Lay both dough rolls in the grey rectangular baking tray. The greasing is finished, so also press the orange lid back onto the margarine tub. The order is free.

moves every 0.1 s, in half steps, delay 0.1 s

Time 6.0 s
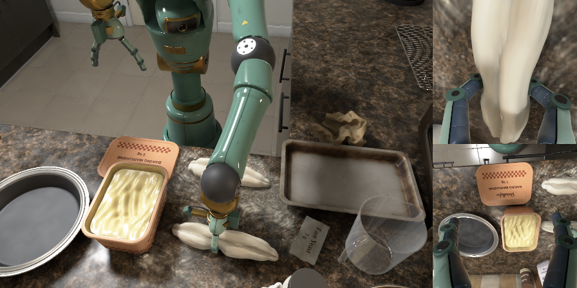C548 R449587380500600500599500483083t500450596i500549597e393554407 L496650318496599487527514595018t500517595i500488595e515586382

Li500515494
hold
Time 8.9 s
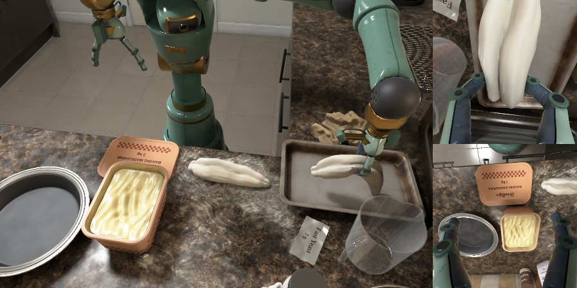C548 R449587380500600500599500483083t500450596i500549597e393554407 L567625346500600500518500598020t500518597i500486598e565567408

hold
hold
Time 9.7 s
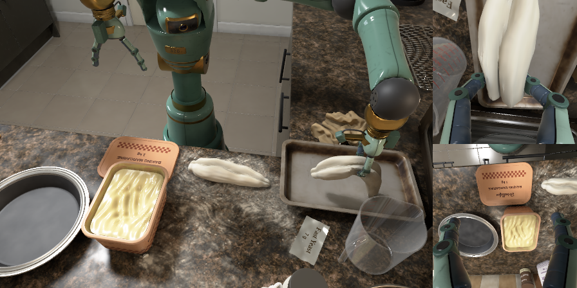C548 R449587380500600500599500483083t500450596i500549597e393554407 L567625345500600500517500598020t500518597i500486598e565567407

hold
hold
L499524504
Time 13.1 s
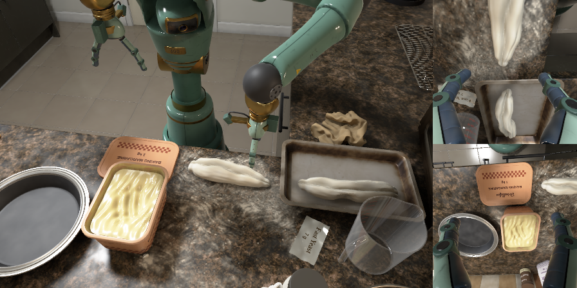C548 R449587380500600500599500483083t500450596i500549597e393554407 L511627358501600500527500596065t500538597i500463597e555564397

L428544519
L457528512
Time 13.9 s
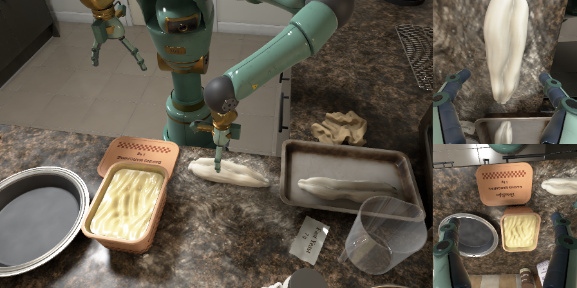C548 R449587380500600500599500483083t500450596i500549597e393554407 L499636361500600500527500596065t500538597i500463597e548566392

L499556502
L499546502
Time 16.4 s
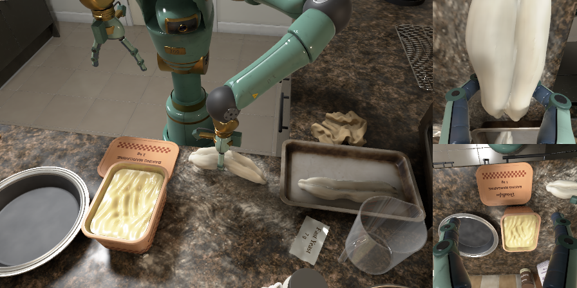C548 R449587380500600500599500483083t500450596i500549597e393554407 L501635361500600500527500596018t500517596i500488596e549565393

L513420504t500489497i500515494
L524430505
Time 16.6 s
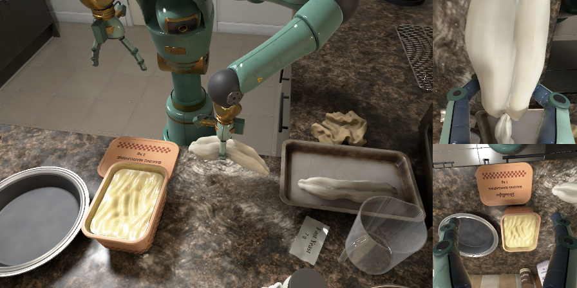C548 R449587380500600500599500483083t500450596i500549597e393554407 L502627361500600500527500596016t500516596i500489596e552562395

L540446505
L559462505500498500500i500513495
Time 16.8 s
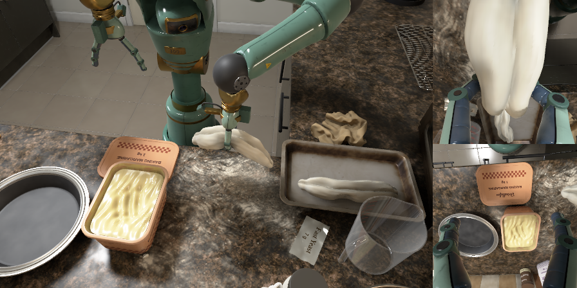C548 R449587380500600500599500483083t500450596i500549597e393554407 L506621362500600500527500596015t500515596i500489596e555560399

L579478506500496500500t500493498i500511496e543502544
L593492508500496500500t500495498i500508497e549508554
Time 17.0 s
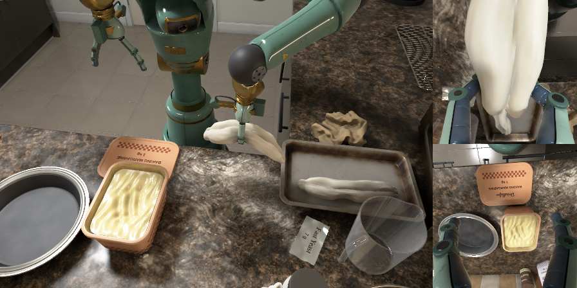C548 R449587380500600500599500483083t500450596i500549597e393554407 L515618362500600500525500597015t500515596i500489596e561561404

L599498510500496500500t500496499i500506498
L599498510501496498500t500497500i500505499
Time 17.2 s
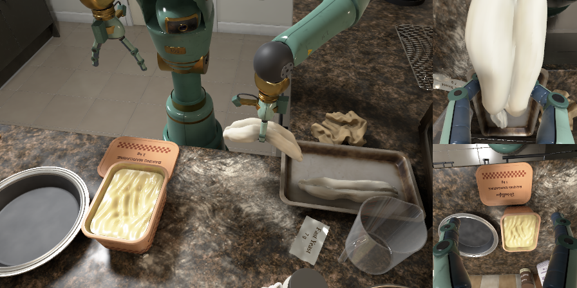C548 R449587380500600500599500483083t500450596i500549597e393554407 L526618363499600500524500597016t500516596i500488596e566563411

L600498508501496498500i500505499
L598498508500494500500i500506498
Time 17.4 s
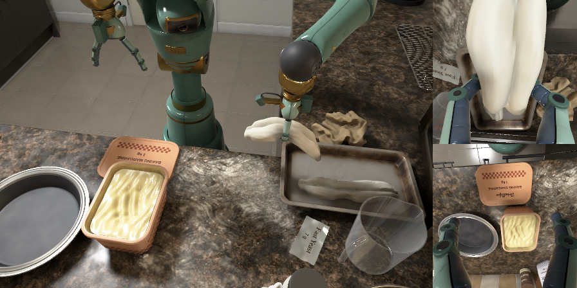C548 R449587380500600500599500483083t500450596i500549597e393554407 L537618363500600500522500597019t500517597i500487597e570566417

L598496508i500506498
L598496508501496498500t500496499i500505499
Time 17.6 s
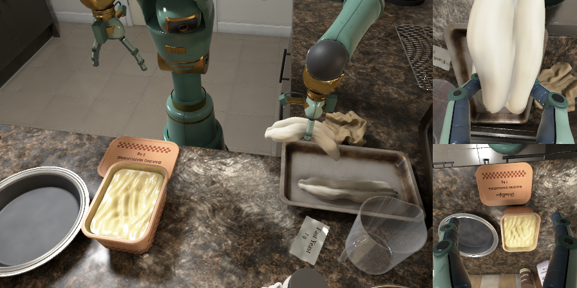C548 R449587380500600500599500483083t500450596i500549597e393554407 L549618364500600500520500598019t500517597i500487597e573568422

L591502508501496498500t500497499i500504499
L581510507498496499500
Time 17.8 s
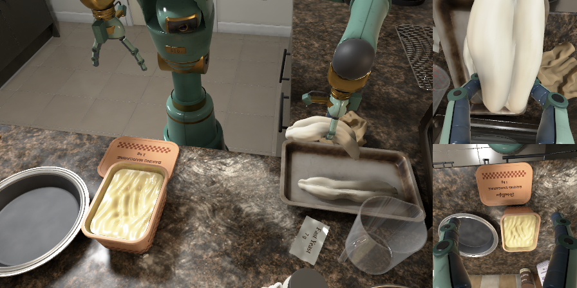C548 R449587380500600500599500483083t500450596i500549597e393554407 L559619364500600500519500598019t500517597i500487597e575570426

L565522506i500504499
L546530505t500497499
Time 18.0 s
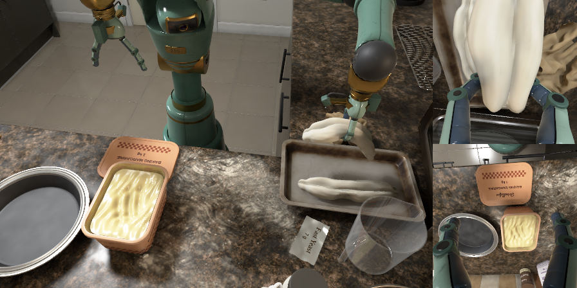C548 R449587380500600500599500483083t500450596i500549597e393554407 L567621365500600500518501598020t500517597i500486597e575571428

L524520505
L505504504i500504499
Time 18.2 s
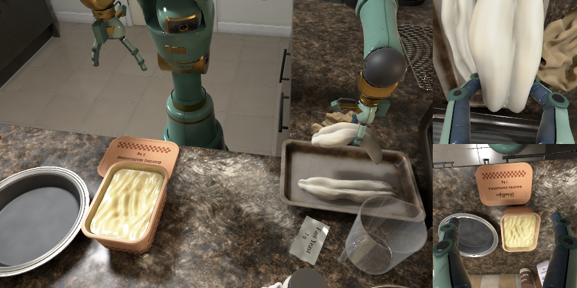C548 R449587380500600500599500483083t500450596i500549597e393554407 L570624365500600500518500598020t500517597i500486598e575572428

hold
hold
Li500504499
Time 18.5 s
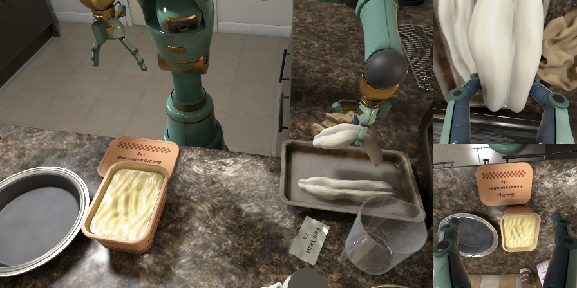C548 R449587380500600500599500483083t500450596i500549597e393554407 L570625365500600500518500598020t500517597i500486598e575572428

Rt500502500i500497500 L497500503
Rt500505500i500495500 L498520501
L498546501
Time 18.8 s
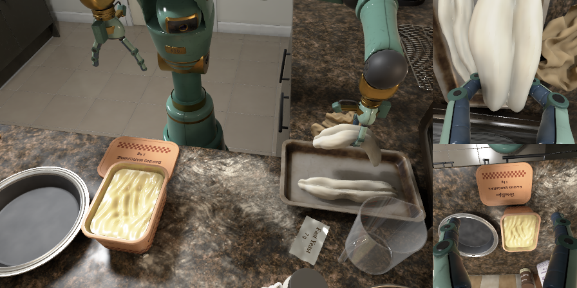C548 R449587380500600500599500483083t500452597i500547597e393554407 L570626365500600499518501598020t500517597i500486598e575572427

Rt500504500i500496500 L498560501
Rt500504500i500496500 L498560501
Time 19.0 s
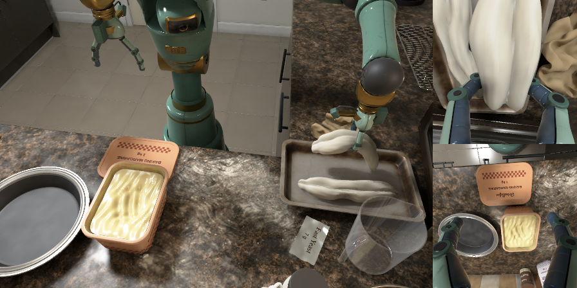C548 R449587380500600500599500483078t500455597i500544597e393554407 L570632365500600500518500598021t500517597i500486598e575572426

Rt500504500i500496500 L499554504
Ri500496500 L499546504500500500500t500498500
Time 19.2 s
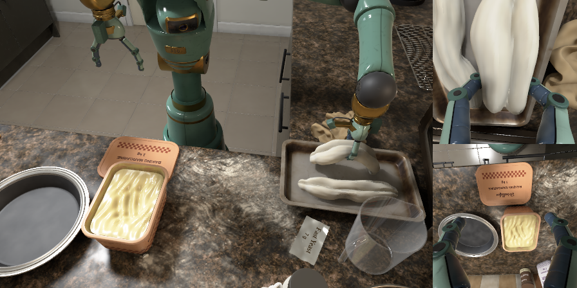C548 R449587380500600500599500483073t500458597i500542597e393554407 L570639365500600500518500598020t500517597i500486598e574573424

Rt500503500i500496500 L499540502t500501500i500500499
Ri500496500 L498534501t500507500i500492500
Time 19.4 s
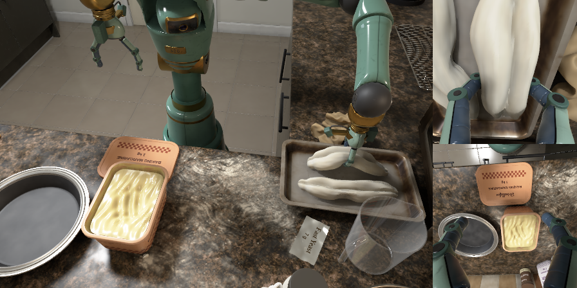C548 R449587380500600500599500483069t500460597i500539597e393554407 L570644365500600500518500598021t500517597i500486598e573573422

Rt500503500i500496500 L497520503t500512499i500485499
Rt500503500i500496500 Lt500512499i500484499
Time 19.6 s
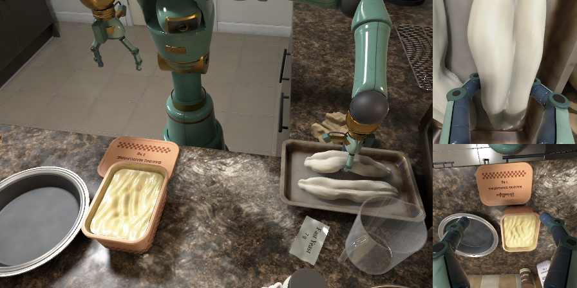C548 R449587380500600500599500483065t500461597i500537597e393554407 L570648365500600500518500598027t500521597i500483598e573574420

Rt500503500i500496500 L499494504
Rt500503500i500496500
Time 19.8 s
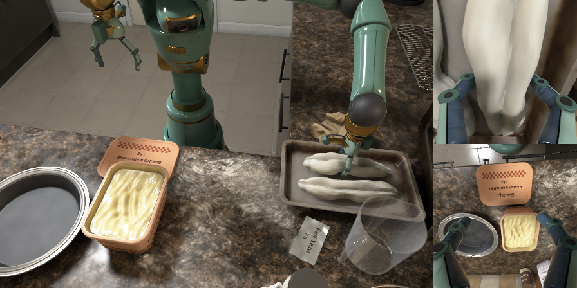C548 R449587380500600500599500483061t500463597i500535597e393554407 L570648365500600500518500598045t500529596i500473597e573574421

Rt500497500i500496500 L499494504t500501500i500498500
Ri500496500
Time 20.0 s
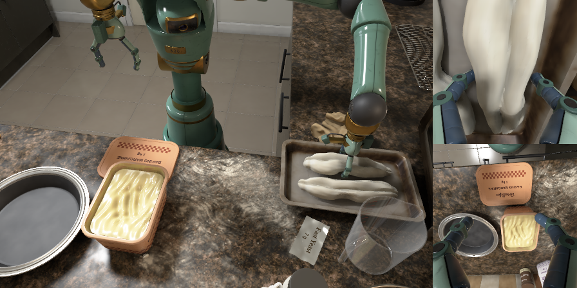C548 R449587380500600500599500483057t500465597i500533597e393554407 L570648365500600500518500598050t500531596i500469597e573574421

Ri500496500
Ri500496500
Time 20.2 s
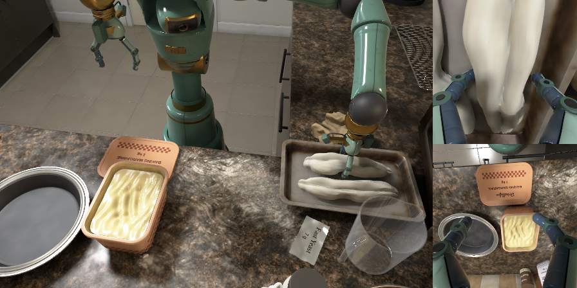C548 R449587380500600500599500483058t500461597i500530597e393554407 L570647365500600500518500598051t500531596i500469597e573574421

Ri500495500
Ri500495500
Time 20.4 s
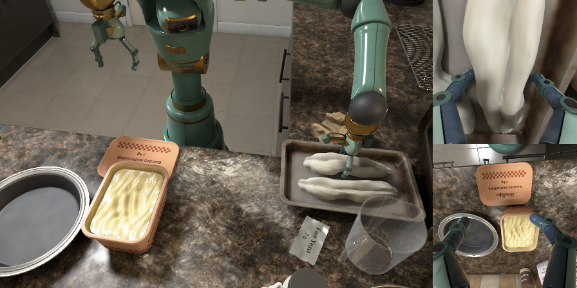C548 R449587380500600500599500483056t500461597i500528597e393554407 L570647365500600500518500598051t500531596i500469597e573574421

Ri500495500
Ri500495500
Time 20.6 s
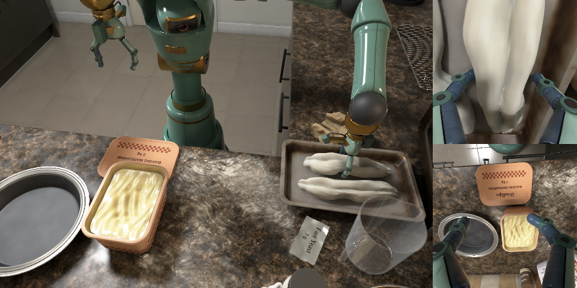C548 R449587380500600500599500483053t500461597i500525597e393554407 L570647365500600500518500598051t500531596i500469597e573574421

R492506500499500498500i500495500 L499490504
R470534481500500492500i500495500 L499464504
